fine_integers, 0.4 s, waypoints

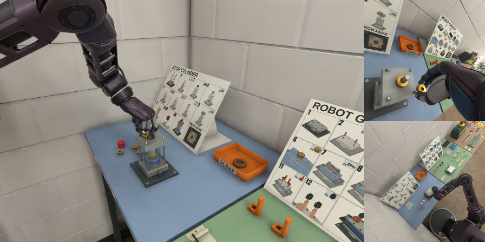R 470 -158 1018, -1 0 -100, 73 -68 0, 14, tips 13 25 104, 20 51 105, 5 53 105, -9 35 47, -18 35 43. Base. Camera 275 -691 1328, 46 77 -44, 86 -52 -1
46966,-15771,101791,28797,12556,-94,1399,1314,2537,10427,1953,5112,10512,455,5281,10543,-872,3526,4718,-1825,3474,4310,0,0,0

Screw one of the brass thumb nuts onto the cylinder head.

47007,-15761,101209,28757,12559,-79,3,1318,3647,10121,1885,4699,10374,493,4690,10313,-889,3543,4705,-1778,3426,4344,-7,5,-1
